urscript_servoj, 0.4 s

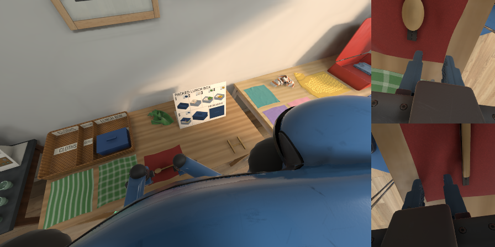R joints -41 -17 105 0 -88 -49, 264 -54 786, 1 0 -100, 100 1 1, 32. L joints -19 -24 115 0 -92 -70, 274 149 815, 0 0 -100, -100 -1 0, 32. Torso joints 750. Base. Camera 94 -24 1661, 49 -18 -85, -35 -94 0
servoj([-0.7224, -0.3024, 1.8388, -0.0037, -1.5293, -0.8596]) # right
rq_move(168) # right
servoj([-0.3347, -0.4151, 2.0099, -0.0034, -1.5983, -1.2249]) # left
rq_move(167) # left
set_torso([0.750])
set_base([0.000, 0.000, 0.0000])

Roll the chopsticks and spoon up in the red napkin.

servoj([-0.7223, -0.3030, 1.8387, -0.0044, -1.5282, -0.8596]) # right
servoj([-0.3991, -0.4075, 1.9174, 0.0027, -1.5114, -1.1601]) # left
set_base([0.000, 0.000, -0.0002])
